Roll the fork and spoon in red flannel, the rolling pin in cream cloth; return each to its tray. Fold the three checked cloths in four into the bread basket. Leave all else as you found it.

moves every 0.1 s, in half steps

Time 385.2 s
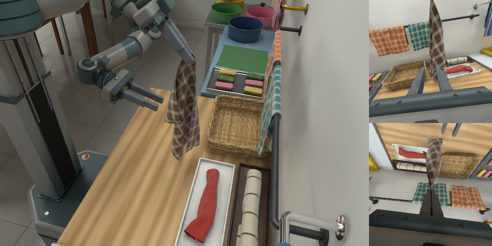C542 R507594416560578485528498596002e437532348 L484645434591522465464500407033e465625531

hold
hold
hold
R498498504
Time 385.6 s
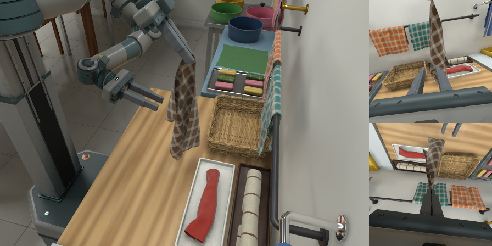C542 R507594416560578485528498596002e437532348 L484645434591522465464500407033e465625531

hold
hold
hold
hold
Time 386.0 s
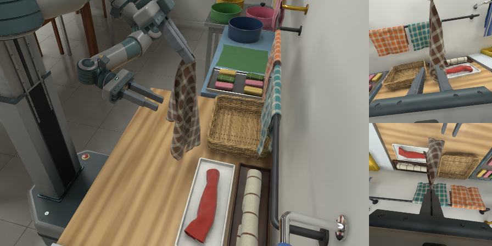C542 R507594416560578485528498596002e437532348 L484645434591522465464500407033e465625531

hold
hold
hold
hold
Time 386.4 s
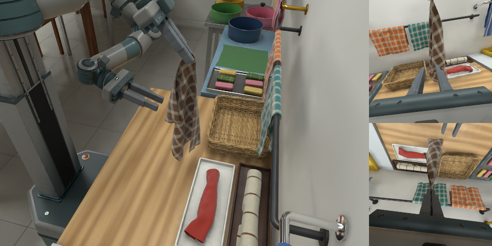C542 R507594416560578485528498596002e437532348 L484645434591522465464500407033e465625531

hold
hold
hold
hold
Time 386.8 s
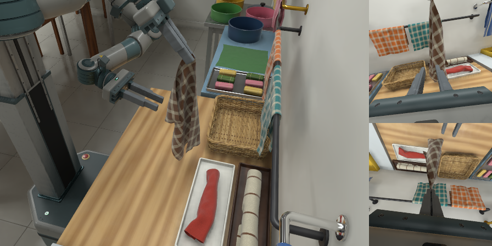C542 R507594416560578485528498596002e437532348 L484645434591522465464500407033e465625531

hold
hold
hold
hold
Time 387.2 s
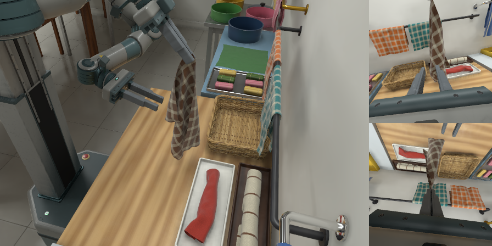C542 R507594416560578485528498596002e437532348 L484645434591522465464500407033e465625531

hold
hold
hold
hold
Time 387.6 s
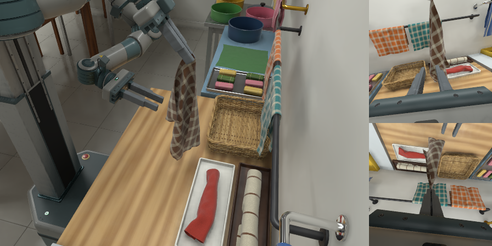C542 R507594416560578485528498596002e437532348 L484645434591522465464500407033e465625531

hold
hold
hold
hold
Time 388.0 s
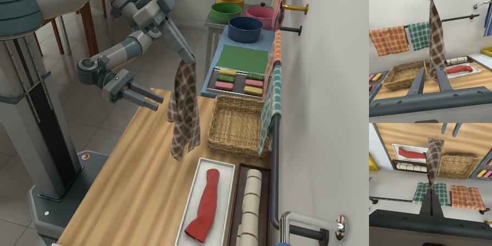C542 R507594416560578485528498596002e437532348 L484645434591522465464500407033e465625531

hold
hold
hold
hold
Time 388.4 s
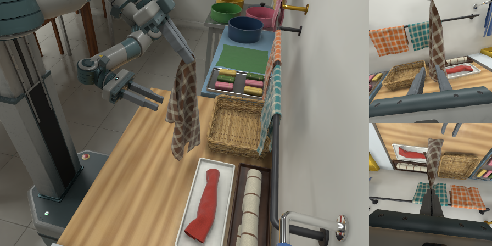C542 R507594416560578485528498596002e437532348 L484645434591522465464500407033e465625531

hold
hold
hold
hold
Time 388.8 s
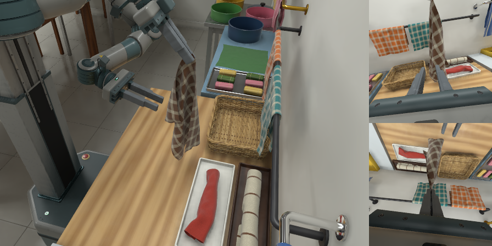C542 R507594416560578485528498596002e437532348 L484645434591522465464500407033e465625531

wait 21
R498498502498500498500
R500500502497500492500 L500488498498498498500e494504495
R502500504495500486500 L505478492499496494500e489508493
R504500504494500477500 L509466487497494492500e479514488
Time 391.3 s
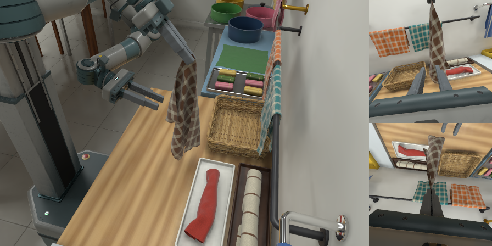C542 R507594416564575483528498596002e437533348 L485643433592520467466500406033e464625530

R503500506493500471500 L512458483497494488500e475518488
R505500507489500465500 L512452479495494488500e469520483
R505500507487500461500 L514446477495494486500e468520479
R505498509488500457500 L516442477495492486500e468518475
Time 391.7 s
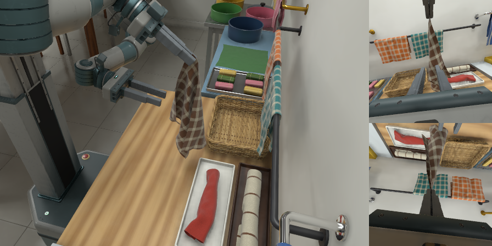C542 R509595417578559479527498596002e439539349 L488635429594513470470501405033e459629527

R505498509490500455500 L516440477495492484497e470514471
R503498506490500457500 L514440475495492484500e479506468
R503498506490500459500 L514444477495492484500e479506468
R501498508489500463500 L514448479495492486500e479506470
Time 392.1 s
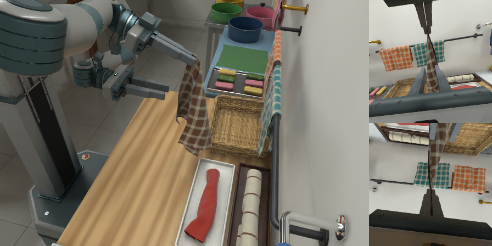C542 R510595417590536477526496596002e441548352 L491625424597503474474501403030e454630522

R501498508491500465500 L512454483495494488500e484504474
R499496508493500471500 L509462487495496489500
R499498506494500479500 L507472491497496492500
R500496504495500488500 L502482496
